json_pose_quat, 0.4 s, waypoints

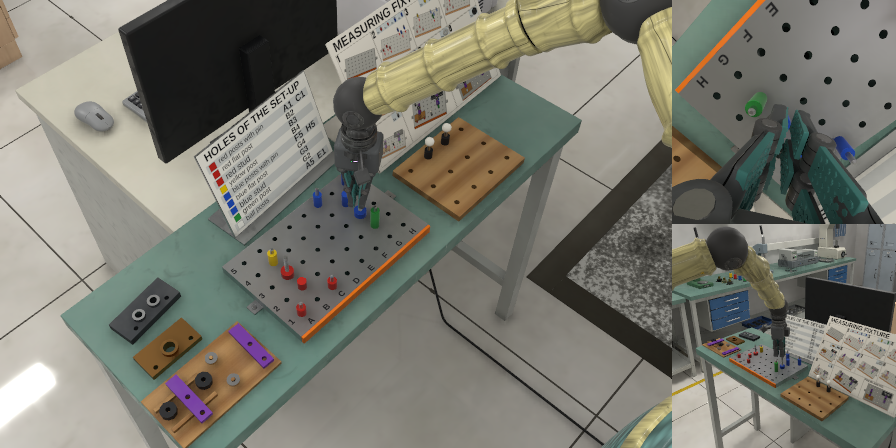R 841 -253 104, 0 1 -100, 80 60 0, 6. Camera 136 357 1212, 48 -38 -79, -64 -77 -3
{"arm": {"position": [0.841, -0.253, 0.104], "rotation": [0.003, -0.445, -0.896, -0.003], "gripper": 0.006}}

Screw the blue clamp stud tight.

{"arm": {"position": [0.852, -0.249, 0.103], "rotation": [-0.001, -0.767, -0.642, -0.006], "gripper": 0.000}}
